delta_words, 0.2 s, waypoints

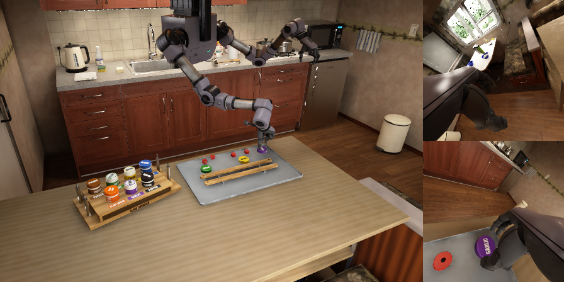R 273 785 1415, 0 100 0, 44 0 90, 59, tips 15 10 125, 24 84 125, 5 84 125, -11 40 66, -27 37 59. L 589 459 1867, 0 100 0, -81 0 58, 66, tips 15 -6 125, 24 -88 125, 5 -87 126, -11 -40 66, -27 -38 59. Base. Camera 1673, 0 48 88, 100 -1 0

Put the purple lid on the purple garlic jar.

R down 1 tipaway 0 close 1t500500500i500500500m500500500r500500500l500500500 Lt500500500i500499500m500500499r500500499l500500500 B500500500
